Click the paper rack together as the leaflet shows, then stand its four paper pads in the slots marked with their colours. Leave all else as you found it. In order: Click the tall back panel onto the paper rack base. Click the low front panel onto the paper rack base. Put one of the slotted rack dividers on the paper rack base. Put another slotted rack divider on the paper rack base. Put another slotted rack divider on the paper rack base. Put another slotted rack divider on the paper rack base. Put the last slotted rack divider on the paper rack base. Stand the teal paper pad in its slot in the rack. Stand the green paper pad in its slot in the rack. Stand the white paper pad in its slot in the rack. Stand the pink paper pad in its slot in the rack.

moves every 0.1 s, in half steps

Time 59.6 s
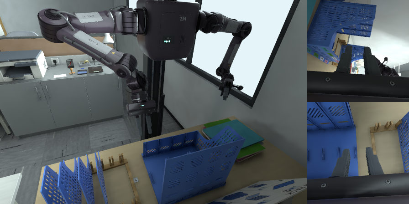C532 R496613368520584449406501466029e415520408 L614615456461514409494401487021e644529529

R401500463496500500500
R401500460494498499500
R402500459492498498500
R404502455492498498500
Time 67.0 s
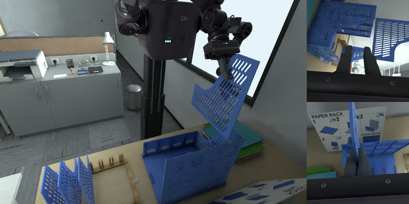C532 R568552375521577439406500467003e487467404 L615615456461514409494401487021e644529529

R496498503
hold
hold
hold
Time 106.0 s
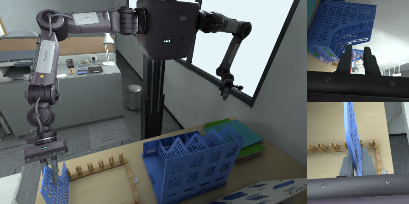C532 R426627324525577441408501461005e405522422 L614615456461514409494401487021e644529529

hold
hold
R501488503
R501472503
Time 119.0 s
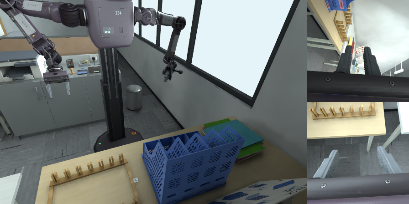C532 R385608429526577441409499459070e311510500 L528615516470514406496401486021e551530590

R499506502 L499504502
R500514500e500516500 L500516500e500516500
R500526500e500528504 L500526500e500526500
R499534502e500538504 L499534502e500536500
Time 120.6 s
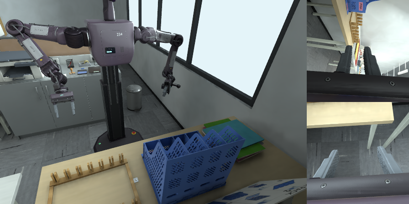C532 R385640429526577441409500459070e311541498 L527648516470514406496401486021e550562591

R499536502e499538502 L497536501e500538500
R499536502e500536500 L499536502e500536500
R499538502e500538500 L499538502e500538500
R499538502e500540500 L499538502e500540500
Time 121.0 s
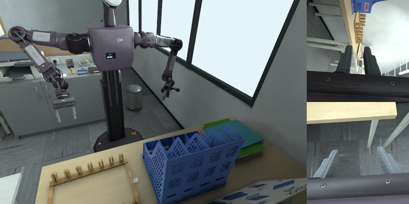C532 R385649429526577441409500459070e311550498 L527656516470514406496401486021e550570591

R499536502e500538500 L499536502e500538500
R499534502e499536502 L499534502e500536500
R499534502e501534503 L499532502e500534500
R499530502e500536509 L499528502e503530499
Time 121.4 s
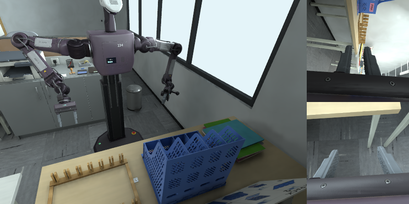C532 R385656429526577441409500459070e311558498 L527663516470514406496401487021e550578591

R499520502e499530513 L499522502e503522499
R497510501e500516509 L500510500
hold
R499500502
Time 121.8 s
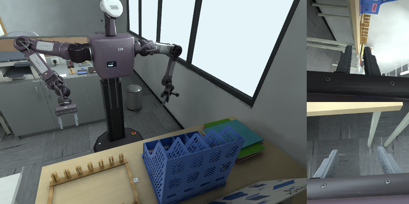C532 R385660429526577441409499459070e311562500 L527667516470514406496401486021e551581590

hold
hold
L515500485496494503500
L536498468492488502500
L558496450489482503500
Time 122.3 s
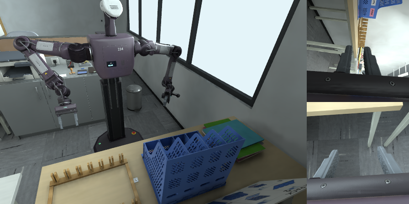C532 R385660429526577441409500459070e311562500 L530667513472512405497401488021e550584590

L573496435490478506500
L581492429494476506500
L583488430497476505500
L582486431502476505500
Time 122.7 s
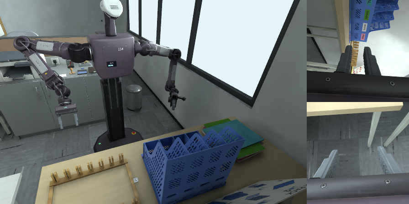C532 R385660429526577441409500459070e311562500 L549665497490505401503400494021e550590588

L583486434504478505500
L584484437508478502500
L584484437511478504500
L584482437513480505500
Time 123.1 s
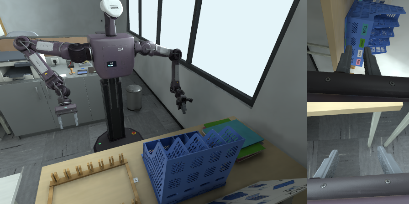C532 R385660429526577441409500459070e311562500 L565663484504509401507401491021e551589586

L583482438514482503500
L584480439517480503500
L585480442520480505500
L584480444520482505500
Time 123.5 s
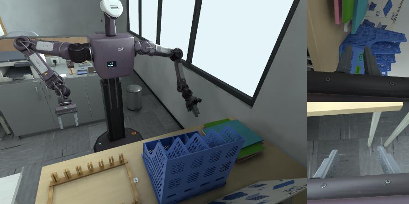C532 R385660429526577441409500459070e311562500 L586658468520523405513403480021e553588583

L584482444520482505500
L585486442522480505500
L585490442522480505500e510518449
L586494445523482504500e510524432
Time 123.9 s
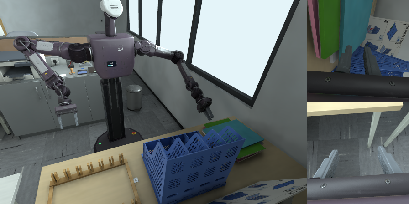C532 R385660429526577441409500459070e311562500 L603656456530536412519407469021e555592575

L588496446523482504500
L587500448523480504500
L582500447523480504500
L565502458519484504500
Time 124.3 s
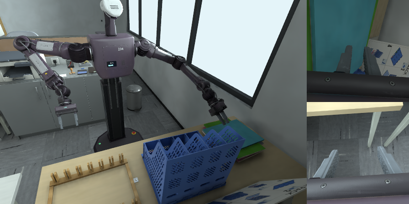C532 R385660429526577441409499459070e311562500 L625656442542553426528415456021e555597554

L543500472513488501500
L521500487507492499500
L505498498
hold
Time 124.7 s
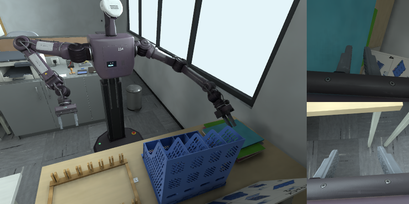C532 R385660429526577441409500459070e311562500 L631656437545557432532418452021e554597543

hold
L500518500
L499536497500502500500
L499538497
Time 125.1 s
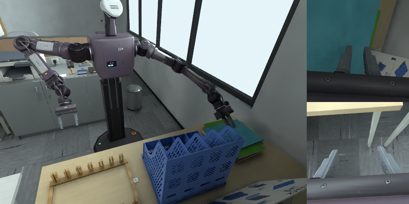C532 R385660429526577441409500459070e311562500 L631660438545557432532418452021e553598541

L498530503
L492516518
L484510537
L480510548
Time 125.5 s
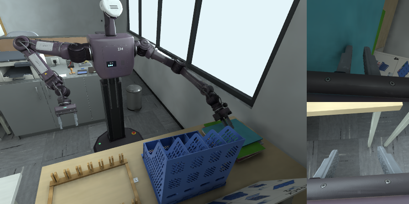C532 R385660429526577441409500459070e311562500 L631663439545556431531417453020e553600545

L478510552
L479510555
L477510554
L476510551
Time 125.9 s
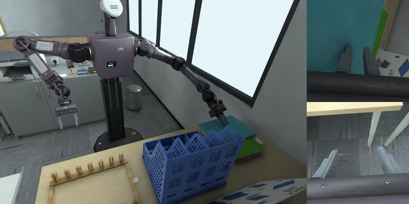C532 R385660429526577441409500459070e311562500 L626663451545556431531417453020e555598558

L477510549
L480510548
L481506547
L485488531
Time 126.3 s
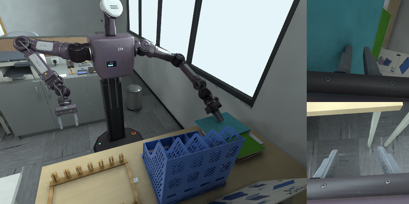C532 R385660429526577441409500459070e311562500 L622663460545556431531417453020e555594569

L492468514
L490458506497498498500
L476466510492494493500
L454482520485490485500
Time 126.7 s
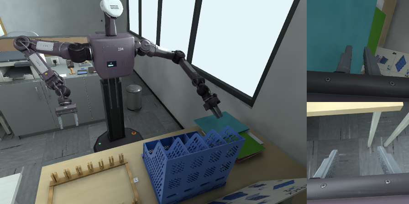C532 R386660429526577441409500459070e311562500 L619657462548554431531416455021e555589574

L436492528479484477500
L420496536473480474500
L411496540468478471500
L408498542466478470500
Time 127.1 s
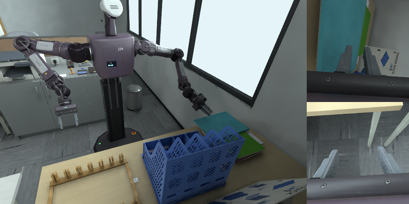C532 R385660429526577441409500459070e311562500 L605655468563534430520406472021e553590580

L408498545468476471500e464598494
L424500542472478475500
L444510535479482479500
L470526517485488485500
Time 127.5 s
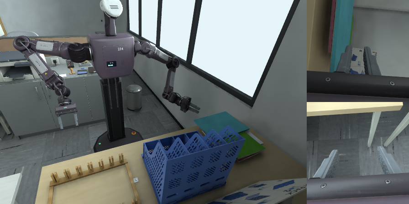C532 R385660429526577441409500459070e311562500 L587656478578505438503400497021e546608579

L491546504
L505552496497498496500
L507548495
L504530497
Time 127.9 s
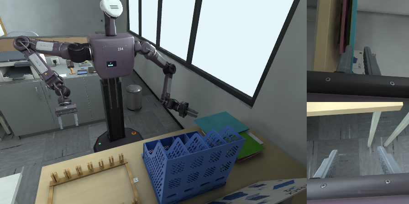C532 R385660429526577441409500459070e311562499 L587666477580500440500400500021e540618574

L500510500
hold
hold
L508502493500498500500
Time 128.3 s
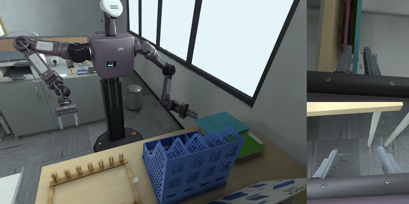C532 R385660429526577441409500459070e311562500 L587668477580500440500400500021e539619573

L519504483
L527502476499498502500
L533498475
L537498475
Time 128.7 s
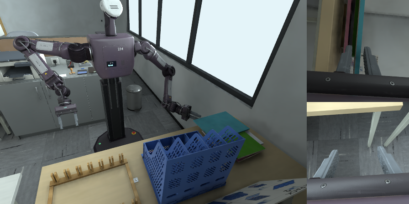C532 R385660429526577441409500459070e311562500 L591668473581500441500400500021e539621570

L540498474
L536498477
L528498479
L516498488
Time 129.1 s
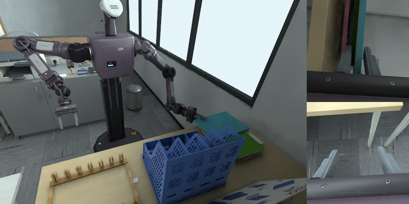C532 R385660429526577441409500459070e311562500 L600668466581500441500400500021e539622565

hold
hold
L498498503500500500480
hold
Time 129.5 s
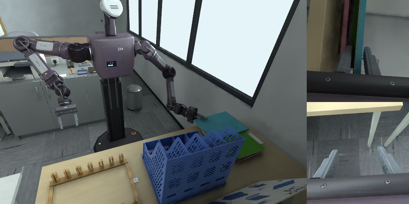C532 R385660429526577441409500459070e311562500 L601668466581500441500400500021e539622565

hold
hold
hold
hold
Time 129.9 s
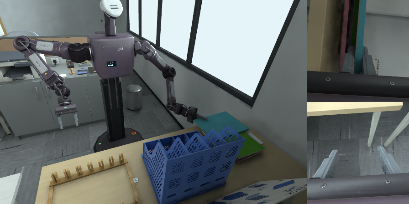C532 R385660429526577441409500459070e311562500 L601668466581500441500400500010e539622565

L499496502
L499480502
L499460502
L501448503
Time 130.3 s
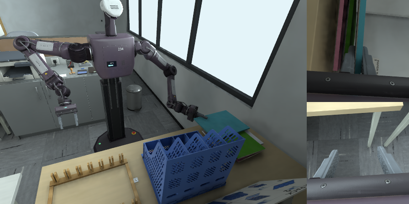C532 R385660429526577441409500459070e311562500 L601665466581503441503400499010e541619567

L499450502
L500464500
L500482500e506496494
hold
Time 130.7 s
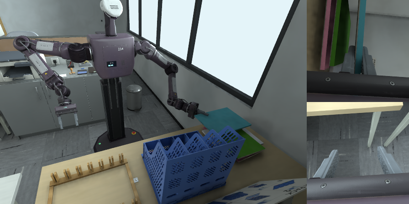C532 R385660429526577441409500459070e311562500 L601659466581502441502400499010e544615569

hold
L499494502498500495500
hold
L497484501494502499500
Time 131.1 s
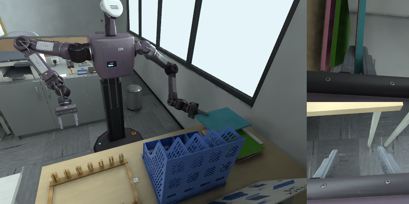C532 R385660429526577441409500459070e311562500 L601659466581501441501400499010e544615569

L496466500488504509500
L493440501479508521500
L488414498472512530500
L485400494470516538500
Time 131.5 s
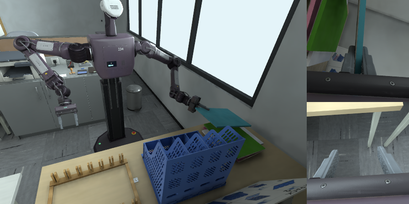C532 R386660429526577441409500459070e311562500 L599647465576508436520403511010e549605576

L485396489468516541500
L484396484466514541500
L483398477467512543500
L485402466467506543500
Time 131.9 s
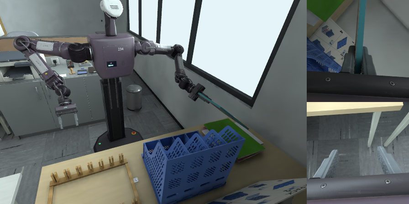C532 R385660429526577441409499459070e311562500 L595624461563519424559424529010e553581585

L485404457467498543500
L478410453472496546500
L471408458479496550500
L462410470486498549500
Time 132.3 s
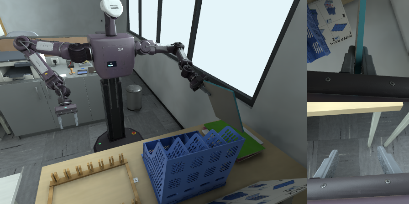C532 R385660429526577441409499459070e311562500 L590605451555531423581458541010e554577584

L455418486494504547500
L449424497499510547500e507512474
L442426505500514546500e508514465
L435430498498516540500e511518456
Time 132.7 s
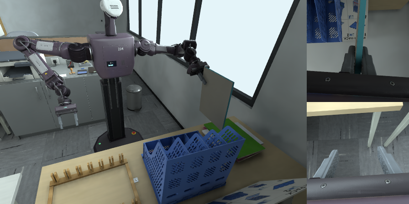C532 R385660429526577441409500459070e311562500 L578589451533550420594491533010e556579578

L428438485492516530500e509520450
L429444467489514519500e509522443
L438458451488508505500e506522432
L452472439490502494500e504522424
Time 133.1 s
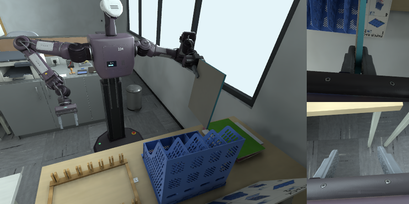C532 R385660429526577441409500459070e311562500 L566579445521550416596504526010e558584565

L467486431490496490500e500522427
L483500424488492489500e493524430
L494516416487490490500e488530436
L503530412490490494500e486530439
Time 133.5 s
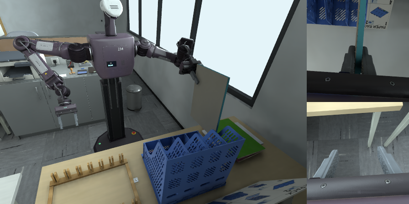C532 R385660429526577441409500459070e311562500 L562581425531542414594498533010e557590549

L512542417
L517546429498498499500
L517540450500500500500
L510526469500502500500
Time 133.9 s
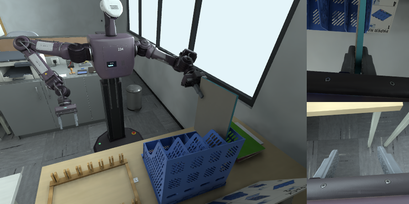C532 R385660429526577441409500459070e311562500 L565591410532542415594498534010e554594538

L504508489
hold
hold
L500496504
